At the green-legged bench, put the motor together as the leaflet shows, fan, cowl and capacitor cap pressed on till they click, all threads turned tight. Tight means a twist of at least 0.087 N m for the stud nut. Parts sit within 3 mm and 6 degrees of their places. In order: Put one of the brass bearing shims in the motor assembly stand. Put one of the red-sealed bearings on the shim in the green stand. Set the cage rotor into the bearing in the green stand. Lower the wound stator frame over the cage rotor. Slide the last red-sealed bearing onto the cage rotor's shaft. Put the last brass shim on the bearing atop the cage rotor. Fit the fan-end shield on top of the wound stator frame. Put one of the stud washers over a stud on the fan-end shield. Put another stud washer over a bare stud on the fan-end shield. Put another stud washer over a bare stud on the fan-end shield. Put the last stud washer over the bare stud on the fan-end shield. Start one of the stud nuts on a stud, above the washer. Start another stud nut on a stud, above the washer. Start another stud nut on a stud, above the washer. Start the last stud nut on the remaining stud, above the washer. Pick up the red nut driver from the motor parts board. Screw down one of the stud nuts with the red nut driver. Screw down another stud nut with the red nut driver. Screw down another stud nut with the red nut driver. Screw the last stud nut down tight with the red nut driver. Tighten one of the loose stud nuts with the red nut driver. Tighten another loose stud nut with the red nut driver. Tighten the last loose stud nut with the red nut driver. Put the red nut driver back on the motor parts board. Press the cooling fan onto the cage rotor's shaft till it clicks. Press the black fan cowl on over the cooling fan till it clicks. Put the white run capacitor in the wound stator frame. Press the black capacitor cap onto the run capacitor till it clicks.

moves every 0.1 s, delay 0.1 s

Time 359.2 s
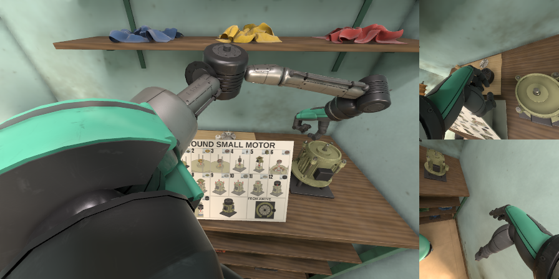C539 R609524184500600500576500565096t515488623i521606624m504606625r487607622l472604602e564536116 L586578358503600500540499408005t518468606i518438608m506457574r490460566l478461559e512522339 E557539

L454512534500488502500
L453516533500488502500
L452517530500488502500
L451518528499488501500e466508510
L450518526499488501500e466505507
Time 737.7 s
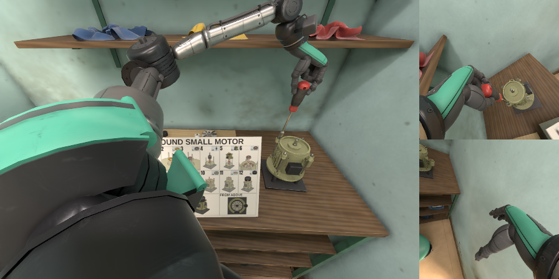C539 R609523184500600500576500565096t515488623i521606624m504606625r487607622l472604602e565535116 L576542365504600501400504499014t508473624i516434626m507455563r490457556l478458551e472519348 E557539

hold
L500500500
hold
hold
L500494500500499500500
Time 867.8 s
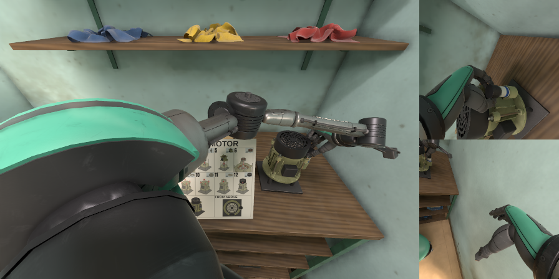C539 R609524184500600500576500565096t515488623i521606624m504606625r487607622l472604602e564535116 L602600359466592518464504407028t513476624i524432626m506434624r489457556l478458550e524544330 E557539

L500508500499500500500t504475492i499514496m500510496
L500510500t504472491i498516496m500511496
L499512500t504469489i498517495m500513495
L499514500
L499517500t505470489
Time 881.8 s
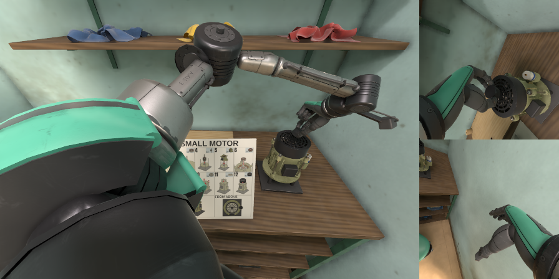C539 R609524184500600500576500565096t515488623i521606624m504606625r487607622l472604602e565535116 L586576360467593517456501410030t515476624i524432625m506431625r490458556l478458551e507514339 E557539

hold
hold
L501499495499500499500
L502497487499500497500
L504495478499501494500
L506495471499501492500e498494499
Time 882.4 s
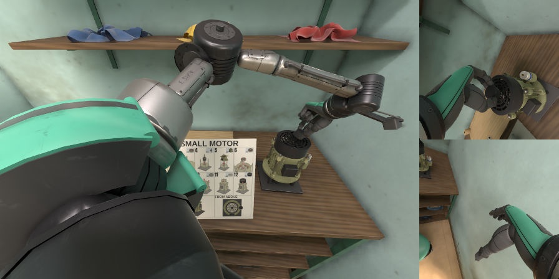C539 R609524184500600500576500565096t515488623i521606624m504606625r487607622l472604602e564535115 L587576358468593516456501410030t515476624i524432625m506431625r490458556l478458551e507513339 E557539

L507499462498501490500e500494498
L508507456498502489500
L508522458498502489500
L507537464498501490500
L506547471497501492500e514518498
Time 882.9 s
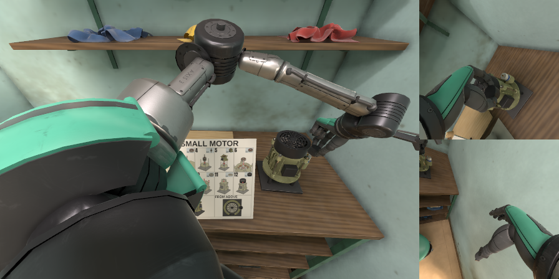C539 R609524184500600500576500565096t515488623i521606624m504606625r487607622l472604602e565535116 L591579339486598515454507412030t515476624i524432625m506431625r490458556l478458551e508512338 E557539

L505551476498501494500e515520497
L504552478498501494500e516523496
L503552478499501494500e515526496
L503550479499501494500e516527494
L504549480499501494500e517527491
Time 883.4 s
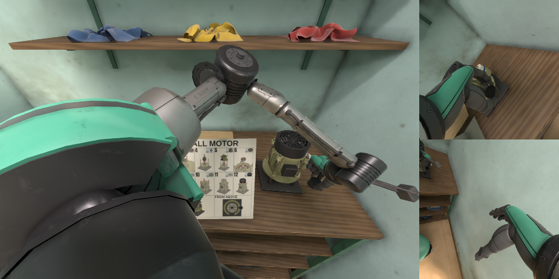C539 R609524184500600500576500565096t515488623i521606624m504606625r487607622l472604602e564535115 L594604326497599512454510412030t515476624i524432625m506431625r490458556l478458551e516523337 E557539

L503544483498501495500e515526491
L503539486499500496500e513524491
L502532491499500497500e510520492
L501528494
L500521498
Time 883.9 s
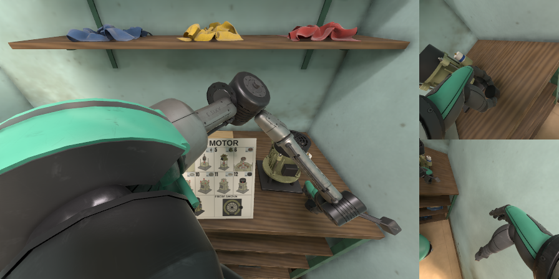C539 R609523184500600500576500565096t515488623i521606624m504606625r487607622l472604602e565535116 L596627318505599511454512412030t515476624i524432625m506431625r490458556l478458551e523535332 E557539

L499517498500500499500
L499510500
L500506500
L500503500
hold
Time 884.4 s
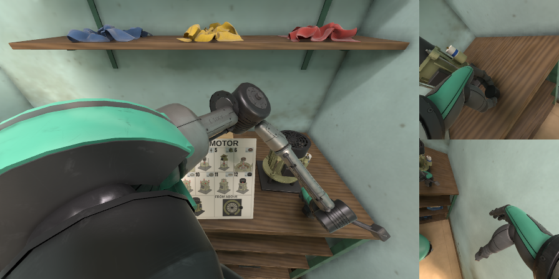C539 R609524184500600500576500565096t515488623i521606624m504606625r487607622l472604602e565535116 L596634317506599511454512412030t515476624i524432625m506431625r490458556l478458551e524541331 E557539

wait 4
L500499500
hold
L500499500
hold
hold
L500501500
L500503500
L500505500
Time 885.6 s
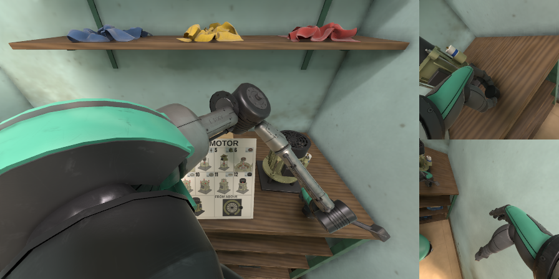C539 R609524184500600500576500565096t515488623i521606624m504606625r487607622l472604602e565535116 L596634317506599511454512412030t515476624i524432625m506431625r490458556l478458551e524541331 E557539

L500505500
L500505499501501499500
L500506499
L499506500
L499505500
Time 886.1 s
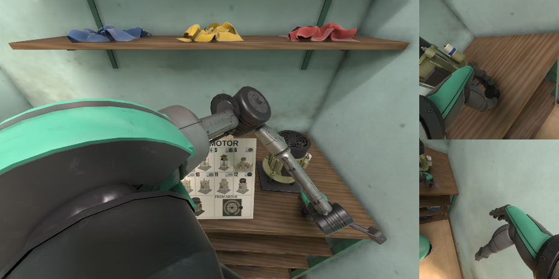C539 R609524184500600500576500565096t515488623i521606624m504606625r487607622l472604602e565535116 L596637317507599512453514413030t515476624i524432625m506431625r490458556l478458551e525543330 E557539

L499505500
L500499500
hold
hold
hold
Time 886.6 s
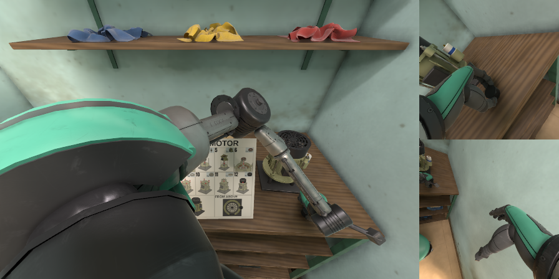C539 R609524184500600500576500565096t515488623i521606624m504606625r487607622l472604602e565535116 L596637317507599512453514413030t515476624i524432625m506431625r490458556l478458551e525543330 E557539

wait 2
Lt501491498i499505499m500504499r500499500
Lt500499500i500501500m500501500r500500499
Lt500501500i500499500m500499500r500501500
Lt500501500i500498500m500498500r500501500
Lt500501500i500497500m500497500
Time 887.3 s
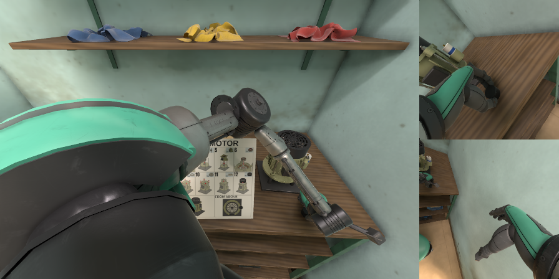C539 R609524184500600500576500565096t515488623i521606624m504606625r487607622l472604602e565535116 L596637317507599512453514413033t515478624i524431625m506430625r490458556l478458551e525543330 E557539

Lt500502500i500497500m500497500
Lt500507500i500492500m500493500r500500503l500501501
Lt500506500r500501503l501502505
Lr500501507l500501504
Ll501502504
Ll500501504
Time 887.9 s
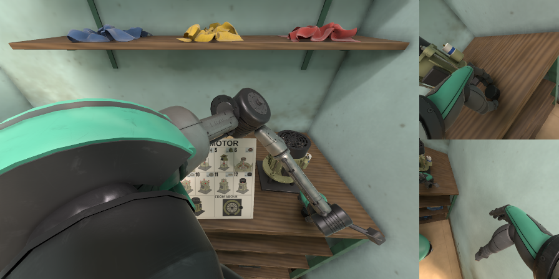C539 R609524184500600500576500565096t515488623i521606624m504606625r487607622l472604602e565535116 L596637317507599512453514413046t515484624i524423626m506423625r490459559l478460553e525543330 E557539

Lr500500502l501501504
Lr500500502
hold
L500500500501499503500r500500502l500500501
L502500500504499510500
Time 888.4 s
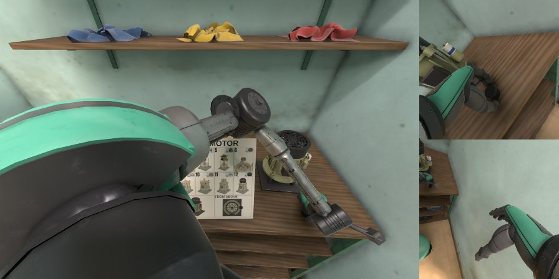C539 R609524184500600500576500565096t515488623i521606624m504606625r487607622l472604602e565535116 L596637317507599512453514413048t515485624i524422626m506422625r491460565l479461559e525543330 E557539

L503500500505499515500
L504500499506499518500
L504500499506499518500e516510480
L504500498506499518500e514516479
L503501499506498518500e511520478
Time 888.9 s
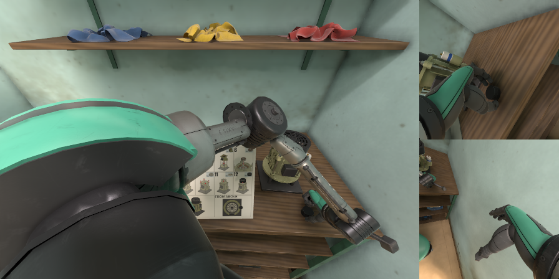C539 R609524184500600500576500565096t515488623i521606624m504606625r487607622l472604602e565535116 L597637317483597519452509413048t515485624i524422626m506422625r491460566l479461560e532545322 E557539

L503501499506498518500
L503502499506499518500
L504502498505499517500
L503501498504499514500e510516471
L501500499503500508500
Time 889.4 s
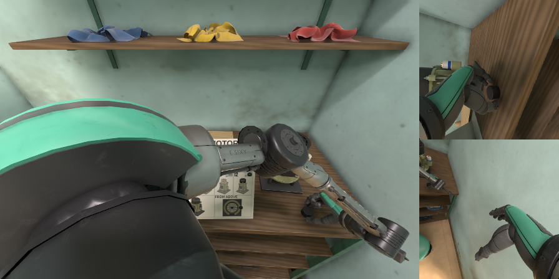C539 R609524184500600500576500565096t515488623i521606624m504606625r487607622l472604602e565535116 L597638317453584527453502412048t515485624i524422626m506422625r491460566l479461560e539554308 E557539

hold
hold
hold
hold
Lt500498500i500503500m500502500
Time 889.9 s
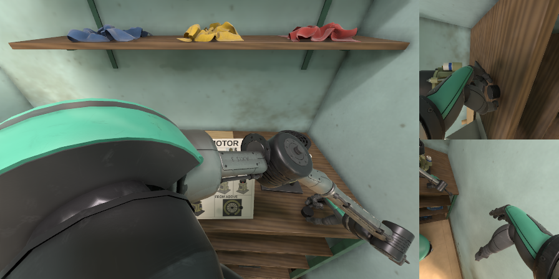C539 R609524184500600500576500565096t515488623i521606624m504606625r487607622l472604602e565535115 L597638317447580529453500412048t515485624i524422626m506422625r491460566l479461560e540557304 E557539

L500501499499500499500t500495500i500505500m500504500
Li500505500m500504500
Lt500495500i500505500m500504500
Lt500496500i500505500m500504500
Lt500496500i500505500m500504500
Lt500496500i500506500m500504500
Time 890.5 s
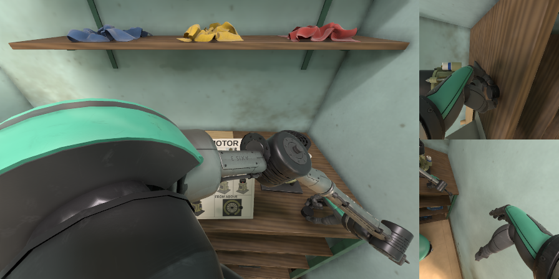C539 R609524184500600500576500565096t515488623i521606624m504606625r487607622l472604602e565535116 L597638316447580528453500412036t515479624i524429626m506427625r491460566l479461560e540556304 E557539

Lt500501500i500506500m500504500
Lt500499500i500501500m501500500
Lt501493499i499503499m500501500r500500499l500500499
Lt501485497i499504498m500502499r500500497l501500498
Lt501483496i499507498m500506498l501500497
